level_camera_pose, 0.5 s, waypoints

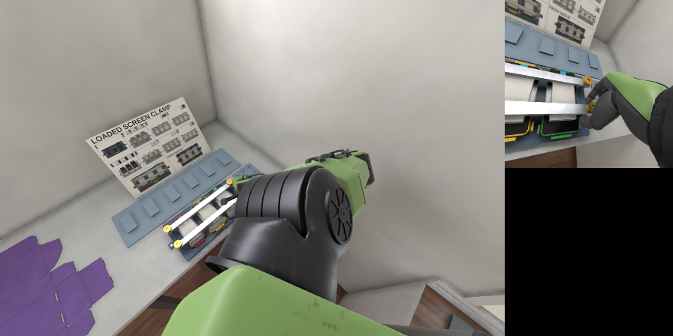R -53 698 388, -1 100 -3, -26 2 97, 18, tips 16 25 124, 19 71 126, 6 44 74, -10 40 66. Base. Head -68 53. Camera 769, 0 79 61, 100 0 0
R487674347499600497474502597018t500500500i500500500m500500500r500500500 B500500500 E500500

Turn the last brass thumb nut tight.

R490675356498600501476499597017t499499500i496497499 B499500498 E501500
